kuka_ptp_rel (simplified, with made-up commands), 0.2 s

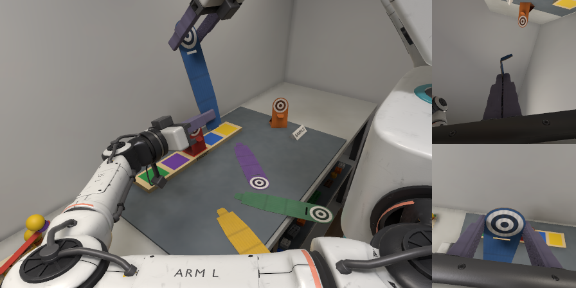R joints 138 14 -107 81 -84 75 66, 594 -40 1271, 71 0 -71, 0 -100 -1, 67. L joints 84 40 -97 85 8 45 96, 520 -31 1099, 0 -100 0, 93 0 -37, 0. Torso joints 363. Base. Camera 102 443 1412, 54 -65 -53, -77 -64 -1

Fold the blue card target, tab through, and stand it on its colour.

R: PTP_REL {A1 0.74, A2 0.40, A3 0.35, A4 1.06, A5 0.33, A6 0.54, A7 0.55}
R: GRIP(59.9)
L: PTP_REL {A1 -0.80, A2 0.16, A3 1.47, A4 0.21, A5 -2.05, A6 -0.33, A7 -5.24}
